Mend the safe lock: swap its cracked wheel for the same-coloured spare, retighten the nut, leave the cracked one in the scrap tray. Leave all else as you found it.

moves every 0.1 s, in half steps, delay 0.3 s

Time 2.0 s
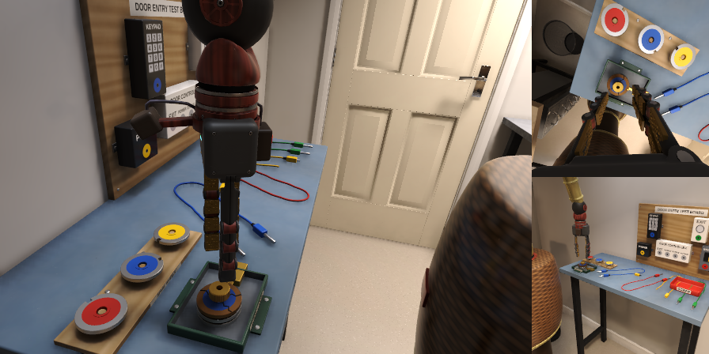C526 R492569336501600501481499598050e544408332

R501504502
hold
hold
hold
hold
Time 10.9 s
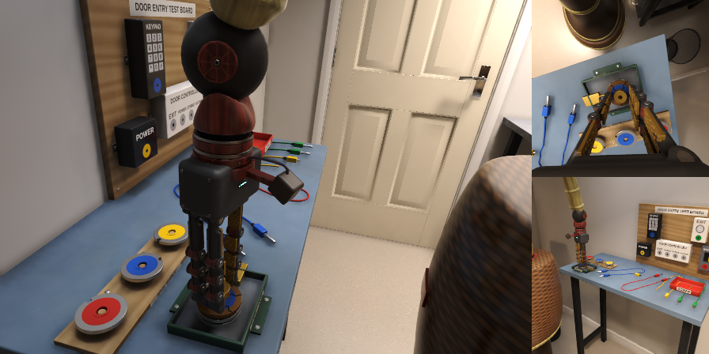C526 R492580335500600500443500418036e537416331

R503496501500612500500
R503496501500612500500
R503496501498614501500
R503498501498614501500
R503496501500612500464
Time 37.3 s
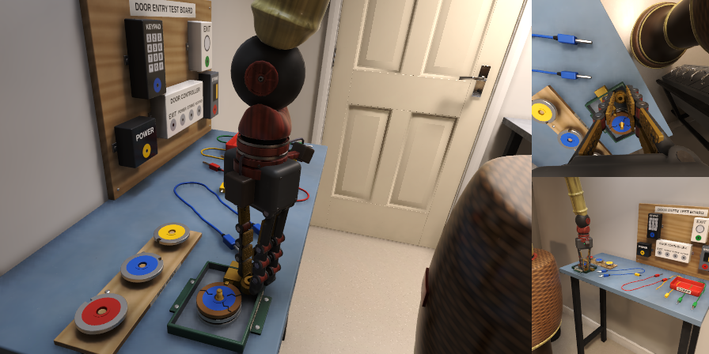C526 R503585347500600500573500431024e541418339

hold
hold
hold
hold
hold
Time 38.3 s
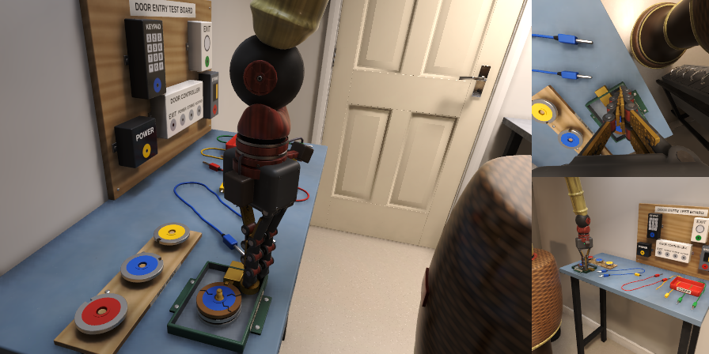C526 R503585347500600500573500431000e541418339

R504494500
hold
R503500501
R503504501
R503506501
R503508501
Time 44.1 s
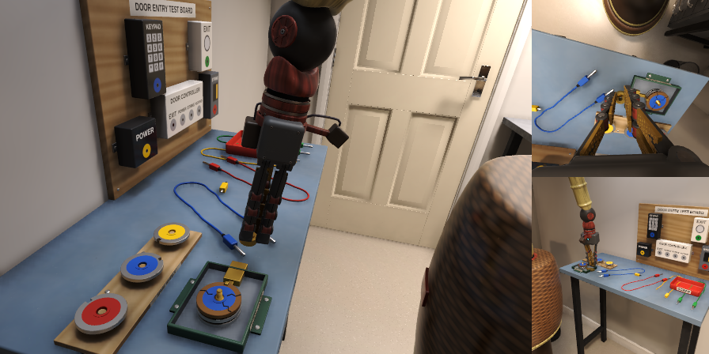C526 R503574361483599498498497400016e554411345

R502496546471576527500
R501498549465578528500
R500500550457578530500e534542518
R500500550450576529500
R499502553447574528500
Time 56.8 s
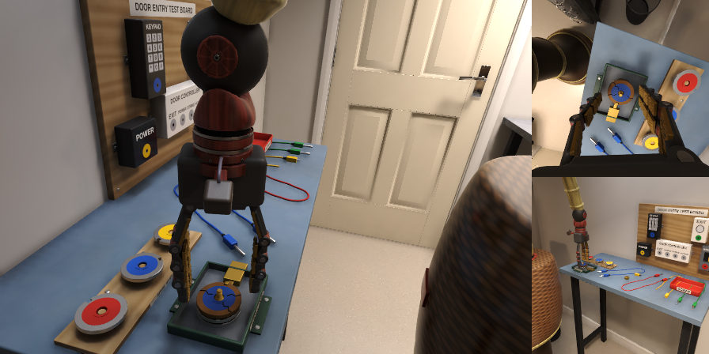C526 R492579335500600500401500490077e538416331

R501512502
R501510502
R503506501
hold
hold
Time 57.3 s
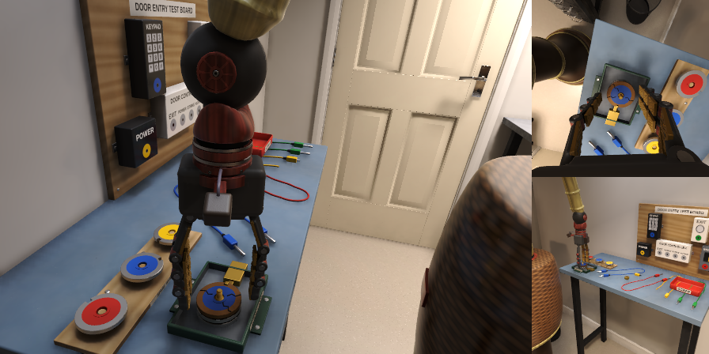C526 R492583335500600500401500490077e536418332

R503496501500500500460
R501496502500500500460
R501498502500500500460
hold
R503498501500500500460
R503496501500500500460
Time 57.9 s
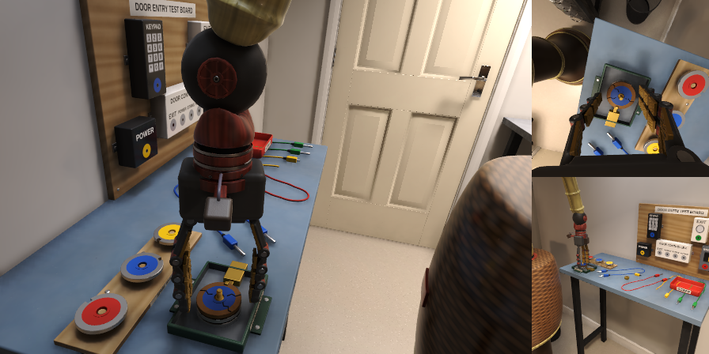C526 R492583335500600500401500490077e535419332

R503496501500500500460
R503496501500500500490
R503496501500500500490
R503496501499500503490
hold
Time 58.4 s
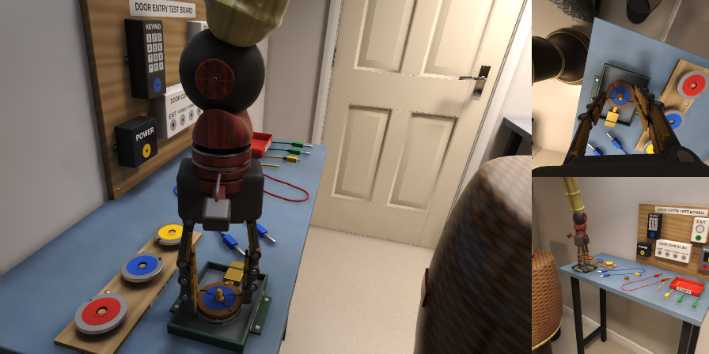C526 R492584335500600500401500490059e535419332

R503496501500500500500
hold
hold
hold
hold
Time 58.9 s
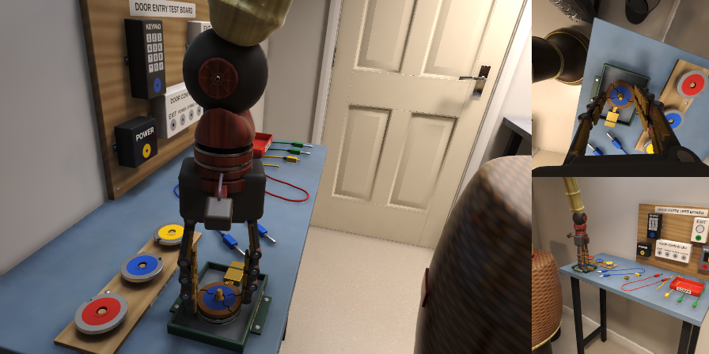C526 R492583335500600500401500490058e536419332

R504484500
R503470501
R503458501
R503456505
R503458523500496500500
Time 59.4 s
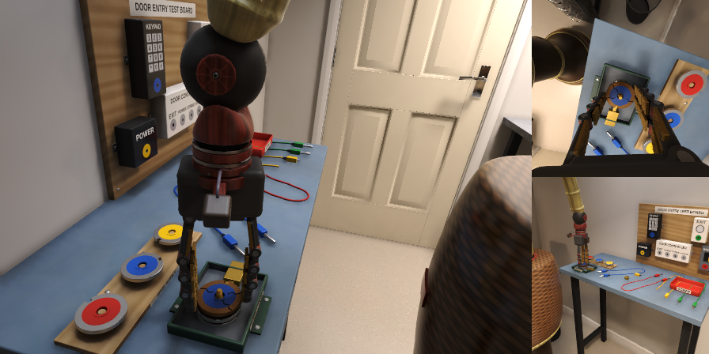C526 R492582335500600500401500490058e536418331

R503464548500490500500
R504474580500484500500
R504484605500480500500
R505492620500478500500
R505496624502478499500
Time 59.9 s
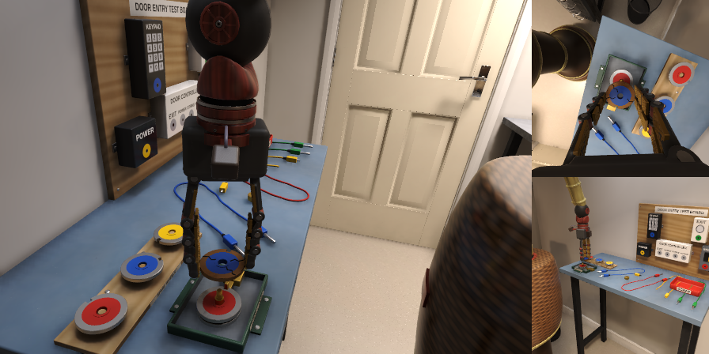C526 R492572342500600500401500485058e543412334

R505498624504478500500
R505496624504478500500
R505496624503478501500
R506498626502478499500
R506498626502476499500
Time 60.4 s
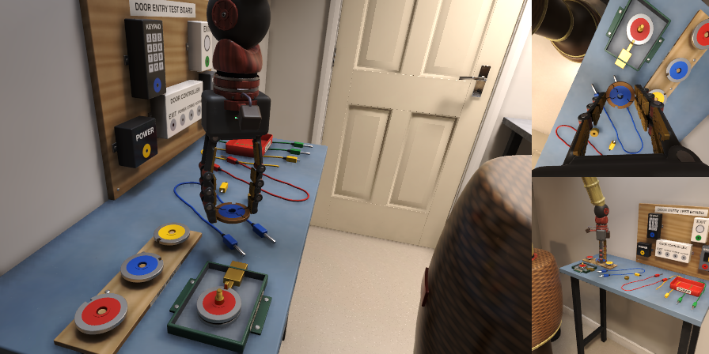C526 R493571374500600499406500466058e545413350

R504498627503476501500
R503498625503478501500
R505498624503478501500
R505496624503476501500
R505496624503476501500
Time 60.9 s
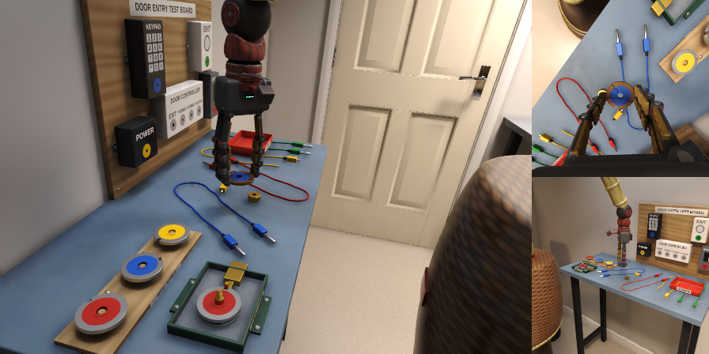C526 R494571407500600499415499447058e546418368

R503496623503478501500
R503498623502478499500
R503498623503478501500
R504498622503478501500
R505496620504478500500
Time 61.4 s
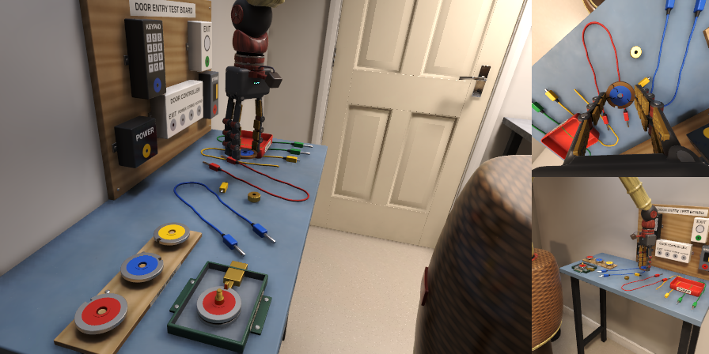C526 R495571440500600499428499430058e547426385

R503496621504478500500
R502498619503478501500
R502502614503478501500
R503510598503480501500
R503516578503484501500
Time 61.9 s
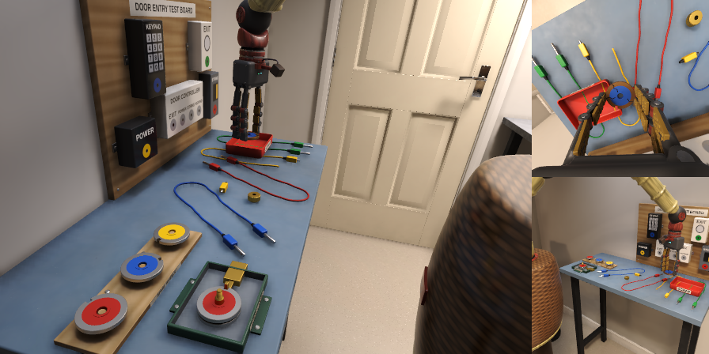C526 R497571474500600499444499417058e548440402

R502520546503490501500
R500518518
R500510500
R501502497
hold
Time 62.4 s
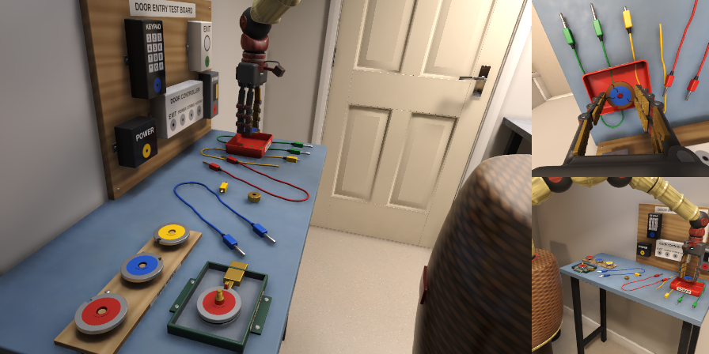C526 R497576495500600499457499410058e548459415

hold
hold
R500494496
R498494492
hold
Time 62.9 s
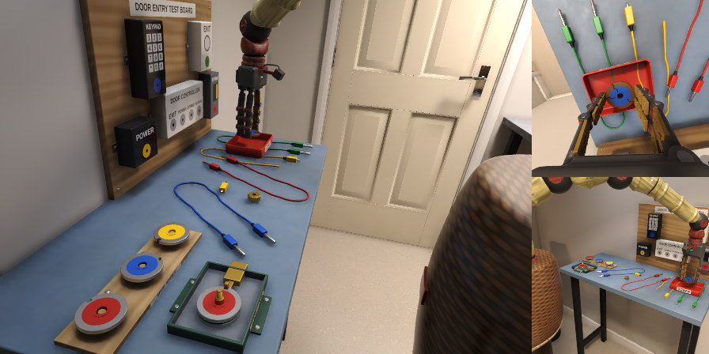C526 R497577496500600500457500410058e548461415

hold
R503496496
hold
R503496496
R503506496
R504518495
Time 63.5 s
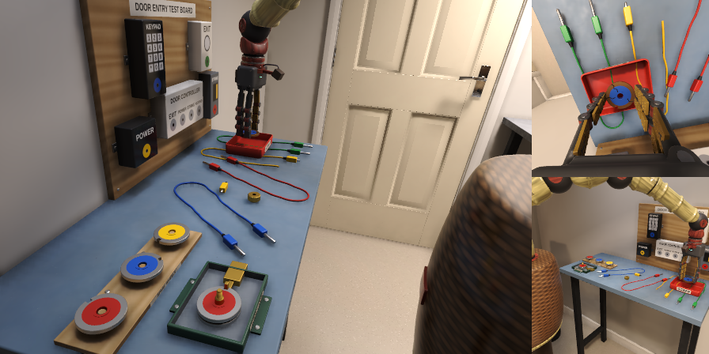C526 R497577495500600500457500410058e548461415

R507530496
R506532499
R505528497
R505522497
R504512495
R503506496500500500512
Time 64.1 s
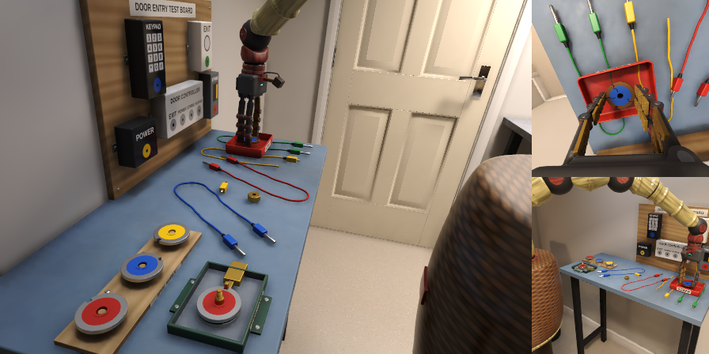C526 R498583495500600499457500410058e548465416

hold
hold
hold
hold
hold
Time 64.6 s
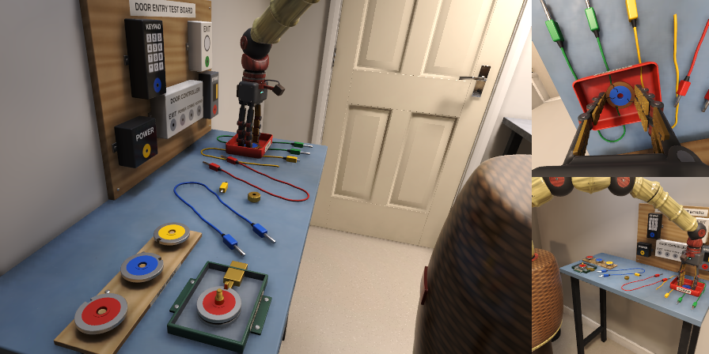C526 R498587495500600500457500410058e548467417

hold
hold
hold
R503468496
R502442495500498500506
R498426483503494501500
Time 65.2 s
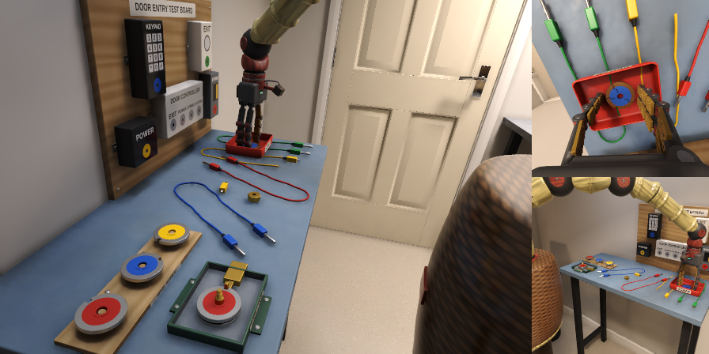C526 R498588495500600499457500410070e548467417

R494436460500488500500
R485448429500482500500
R478462403500478500500
R473478385499478498500
R472488379499476498500
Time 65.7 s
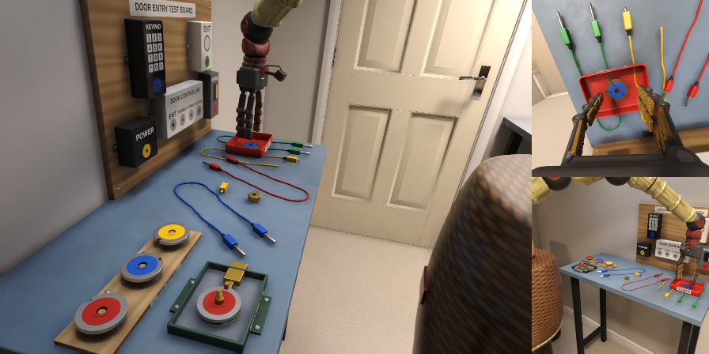C526 R498576491500600500461500408073e548456413

R472496376497476499500
R473496378498476501500
R473494378498476501500
R473496378500474500500
R473496378500476500500
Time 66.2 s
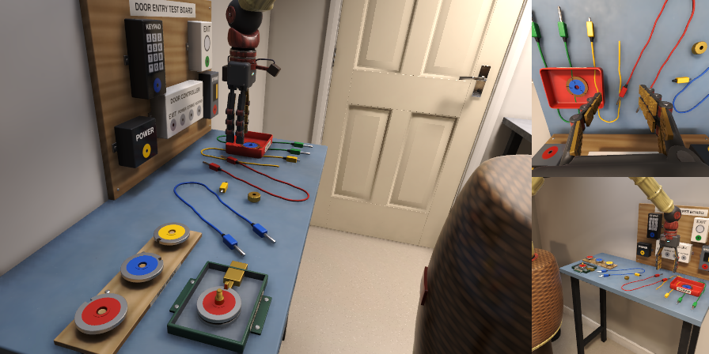C526 R490571462500600500481500402076e545439397

R472496376497476499500
R472496376497476499500
R472496379498476501500
R472496379498476501500
R473496378498474501500
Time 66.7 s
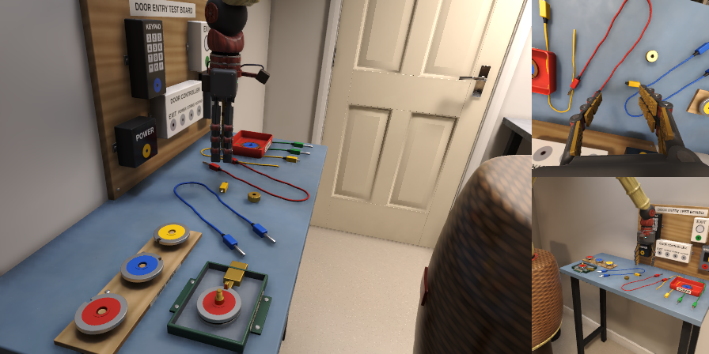C526 R482571430500600501504501400076e540429381

R473498378498474501500
R473496378497476499500
R473496381497476499500
R473498381498476501500
R473498381498476501500
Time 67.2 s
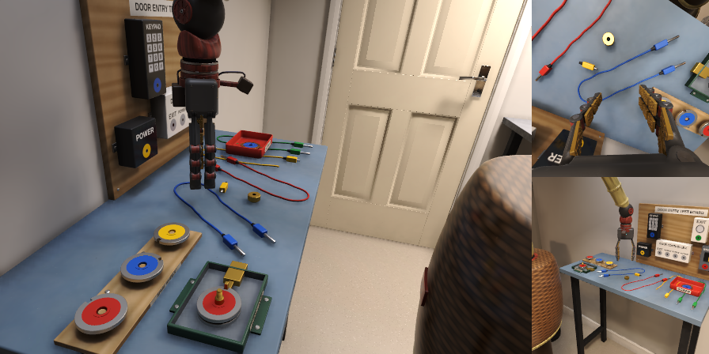C526 R474571398500600501527501404076e536423364

R473496383498476501500
R475500391498476501500
R479508402498480501500
R485516429498484501500
R490522456498490501500
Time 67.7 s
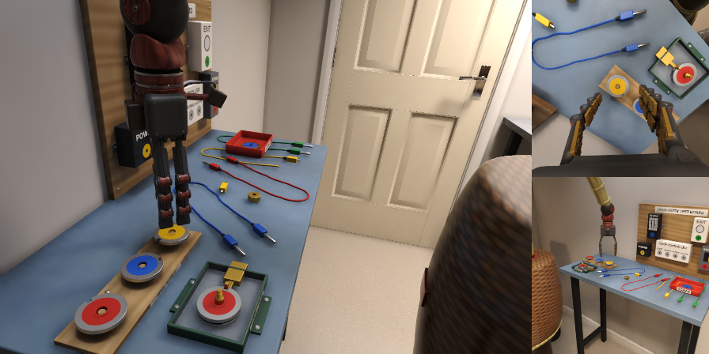C526 R466571366500600501548501412076e532421347

R494524480
R500524496498498501500
R503516501
R503506501498500501500
hold
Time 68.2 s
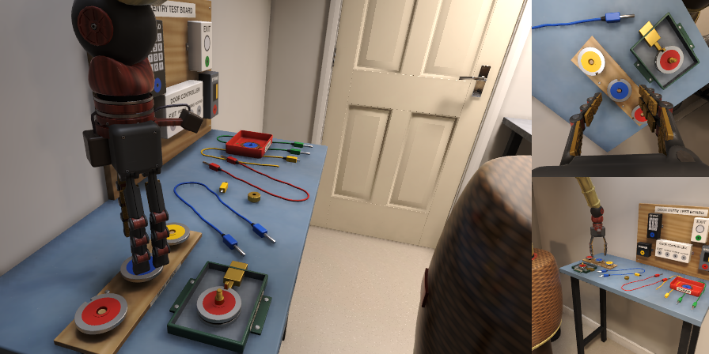C526 R462576349500600501558501419076e527425338

hold
hold
hold
hold
R505498504
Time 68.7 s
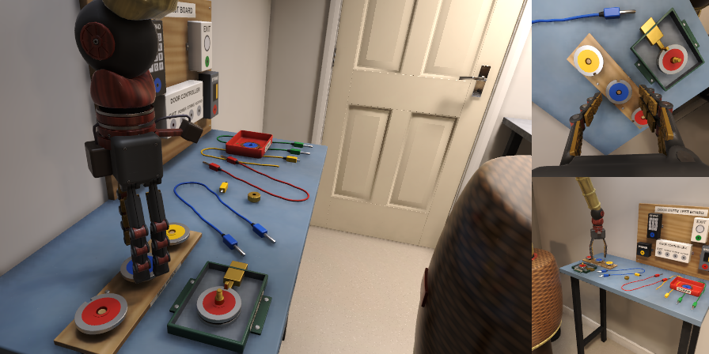C526 R462579349500600500558500419076e526426338

hold
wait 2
R502502504
R502510504
R502514504500498500500
R502514504
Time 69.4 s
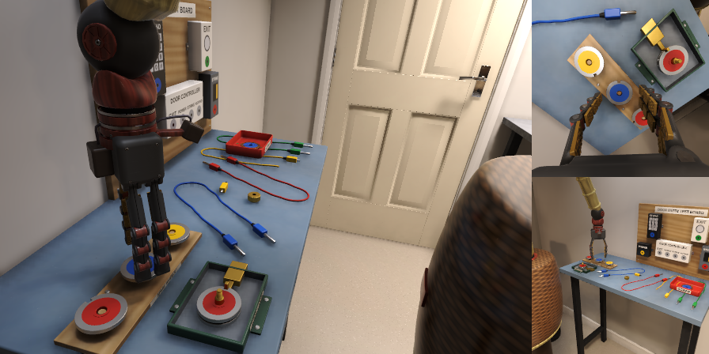C526 R462579349500600500558500419076e526426339

R502508504
R504504503
hold
R503498501
R503498501500500500460
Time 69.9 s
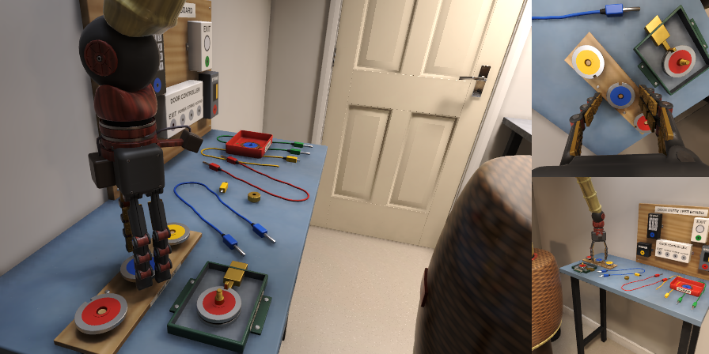C526 R462583350500600500559500419076e524429339

R503498501500500500460
R503496501500500500460
R503496501
R503496501500500500460
R503498501500500500460
R503496501500500500490
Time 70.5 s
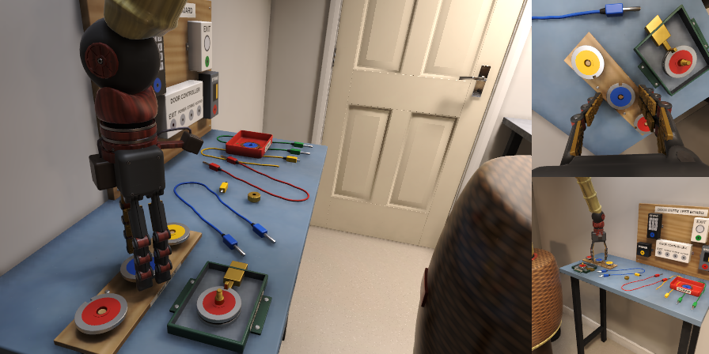C526 R462583350500600500559500419071e524429339

R503496501500500500490
R503496501500500500490
hold
hold
hold
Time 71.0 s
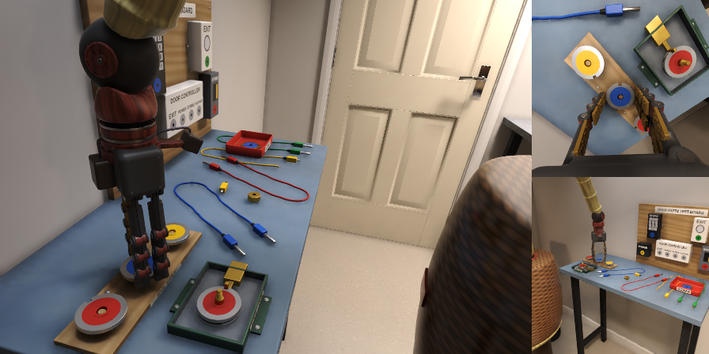C526 R462583350500600500559500419058e524430339

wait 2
R503480501
R504462500498498501500
R519454492498486501500
R539460484500472500500
R565470472502456499500
R584478462500444500500
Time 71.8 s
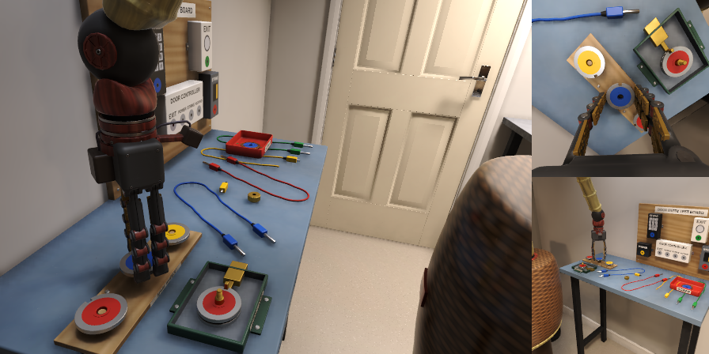C526 R462580350500600500560500420058e526427339

R594488459500440500500
R590496461500442500500
R573502468499452498500
R557506476499464498500
R534510487499480498500
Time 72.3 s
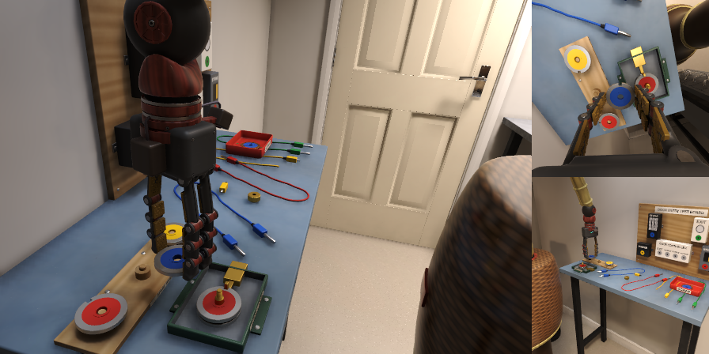C526 R479573342499600500587501451058e537416334

R517514493499492498500
R504508500
R503502501
hold
hold
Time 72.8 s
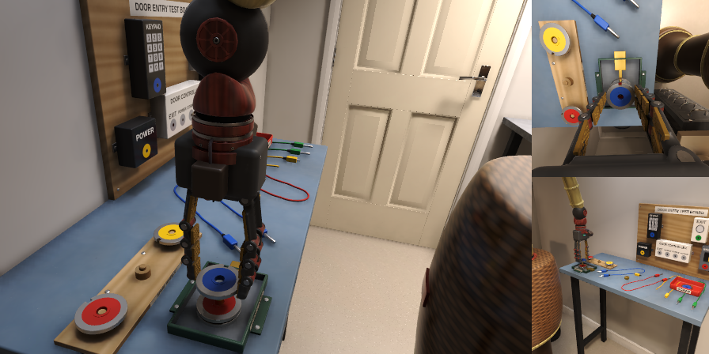C526 R492576336500600500597500477058e541415331

hold
hold
R503504501
R503510501
R503514501
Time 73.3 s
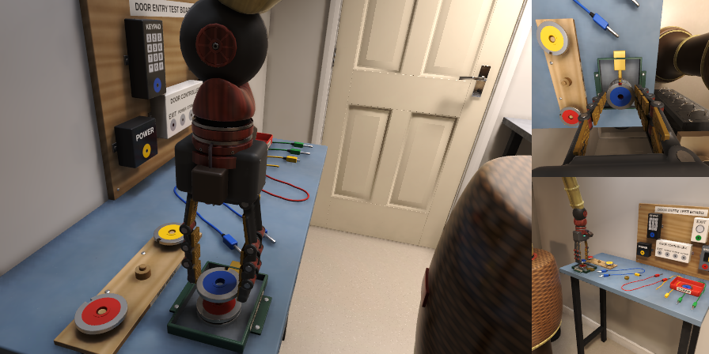C526 R492577336500600500597500477058e540415332

R501514502
R503514501
R503512501
R503508501
R503506501
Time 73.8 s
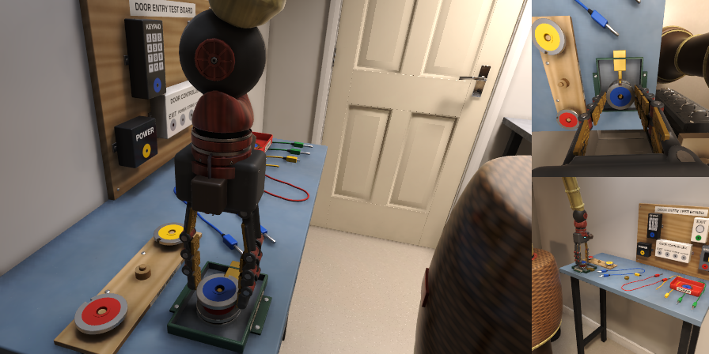C526 R491580336500600500597500477058e538417332

R503504501
R503502501
hold
hold
R501500502500500500512
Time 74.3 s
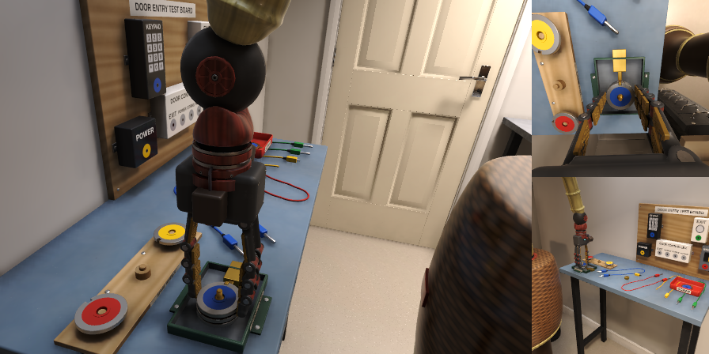C526 R492583336500600500597500477058e536419332

hold
hold
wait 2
R503498501
hold
hold
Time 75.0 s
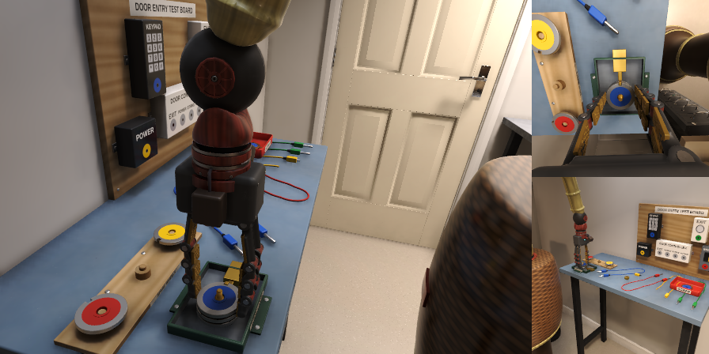C526 R491584336500600500597500477060e536420332

R503486501
R503468501
R503458514500500500480
R508462536500498500500
R514474568500496500500
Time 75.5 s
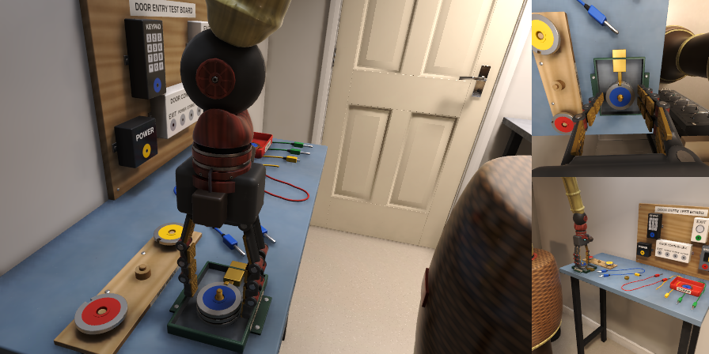C526 R492583336500600500597500477070e536419332

R516484598500494500500
R519492619500494500500
R518494627500492500500
R519496628503492501500
R521498627503492501500
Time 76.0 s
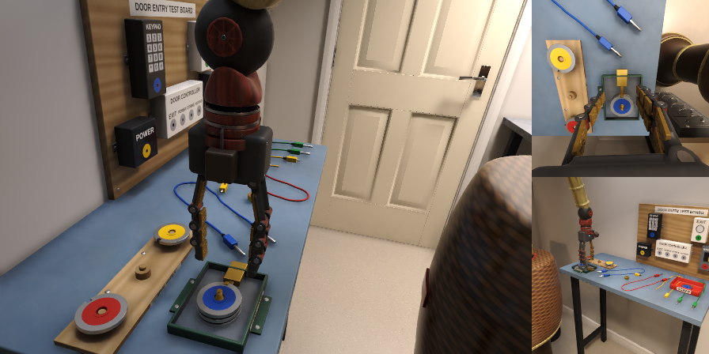C526 R494576349500600500598500480062e542414339

R523498628502492499500
R521498629502494499500
R520500626504494500500
R520502618504492500500
R516506598
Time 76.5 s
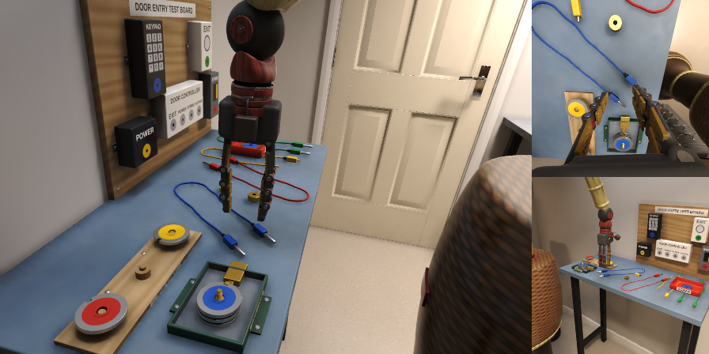C526 R499575382500600498599500487050e546416358

R512514573502496499500
R507520544
R503524519
R501520502
R503514496
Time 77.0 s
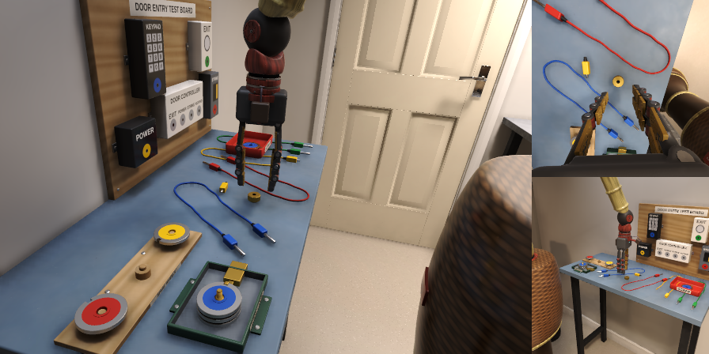C526 R503577410500600499600500492050e548421373

R501504497
hold
hold
hold
hold
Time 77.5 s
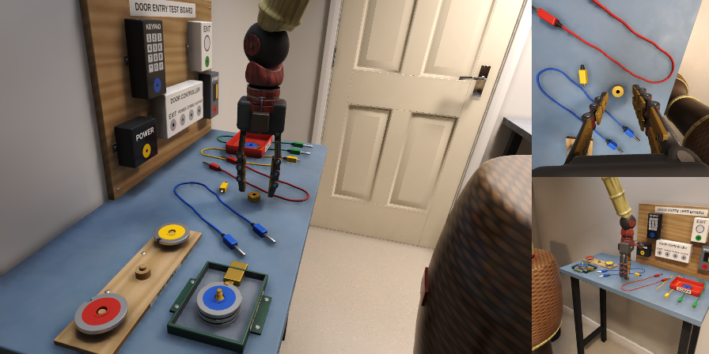C526 R503582413500600500600500492050e547425376

hold
R501496497
R500496496
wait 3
R501506502
R499514503
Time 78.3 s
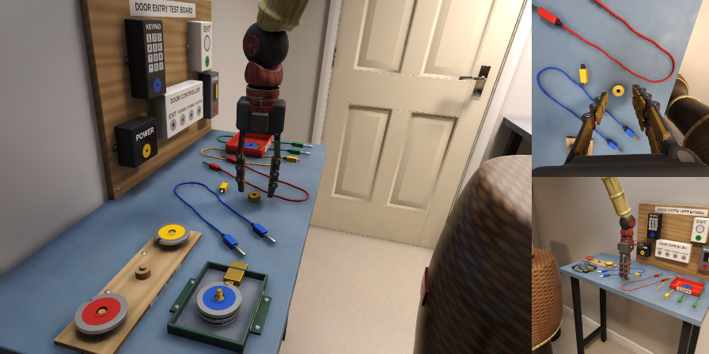C526 R503582412500600500600500492050e546425376

R497518504
R497516504
R498510501
R500506500
hold
hold
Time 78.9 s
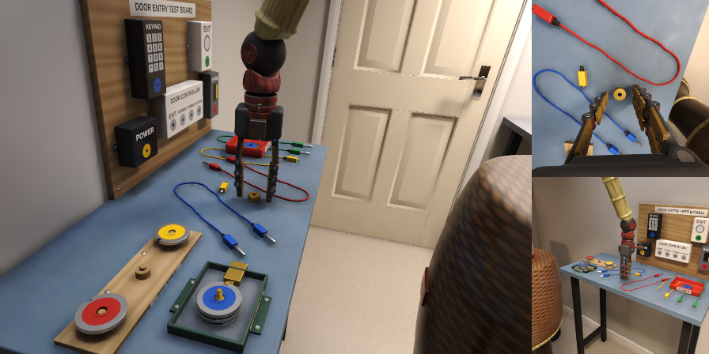C526 R502586413500600500600500492050e545428377

R500496500501500502460
R500498500500500500460
R502498499500500500460
hold
hold
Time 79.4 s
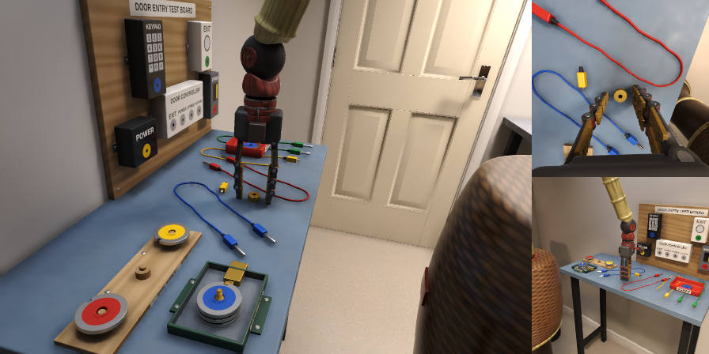C526 R502587413500600500600500492050e544429378

R502496499500500500460
R502496499500500500462
hold
hold
hold
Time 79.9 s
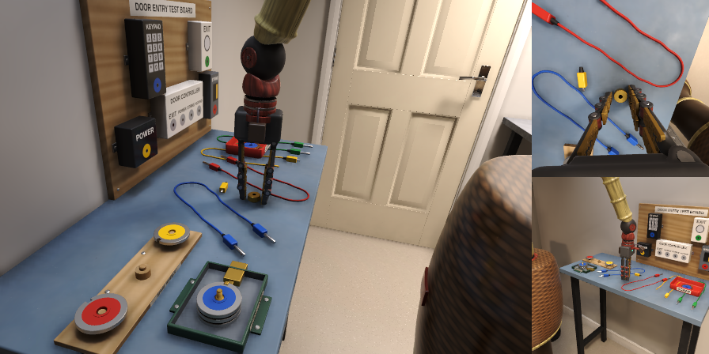C526 R502587414500600500600500492030e544429378

hold
hold
R501476497
R502454495500496500500
R499438478500484500500
